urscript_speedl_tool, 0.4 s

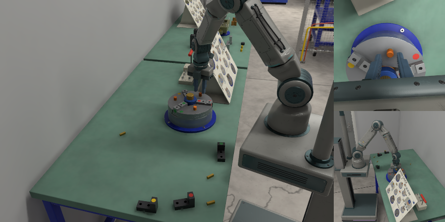R 130 713 1261, 0 100 0, 84 0 -54, 30. Base. Camera 1679, -2 55 84, 100 4 0

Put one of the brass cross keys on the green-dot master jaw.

speedl(in_tool([-0.146, -0.095, -0.071, 0.01, 0.00, 0.15]), a=5)
rq_move(186)
set_base([0.000, 0.000, 0.000])
